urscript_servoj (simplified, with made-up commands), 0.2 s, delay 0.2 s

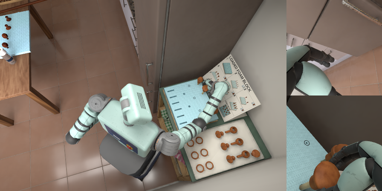R joints 52 26 5 69 88 -113 -8, 604 -243 983, 0 0 -100, 57 82 0, 46, tips 13 9 104, 20 68 105, 6 68 105. L joints -57 17 0 109 6 0 -6, 83 384 692, 17 29 -94, -98 8 -16, 81, tips 13 10 103, 18 -89 104, 3 -90 105. Torso joints 286. Base. Camera -155 -249 2216, 33 26 -91, 57 -82 -3
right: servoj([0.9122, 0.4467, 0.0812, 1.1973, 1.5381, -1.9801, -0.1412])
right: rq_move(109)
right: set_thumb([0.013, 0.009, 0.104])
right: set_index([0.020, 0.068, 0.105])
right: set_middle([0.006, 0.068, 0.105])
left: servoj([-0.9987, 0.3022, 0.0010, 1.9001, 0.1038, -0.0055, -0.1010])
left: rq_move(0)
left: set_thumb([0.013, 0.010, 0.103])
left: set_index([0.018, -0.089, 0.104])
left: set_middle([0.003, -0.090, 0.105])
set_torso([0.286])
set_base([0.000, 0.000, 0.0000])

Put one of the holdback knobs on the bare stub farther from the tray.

right: servoj([0.9029, 0.4415, 0.0813, 1.1866, 1.5232, -1.9582, -0.1658])
right: rq_move(156)
right: set_thumb([0.014, 0.027, 0.102])
right: set_index([0.019, 0.060, 0.105])
right: set_middle([0.006, 0.059, 0.104])
set_base([0.000, 0.000, -0.0001])
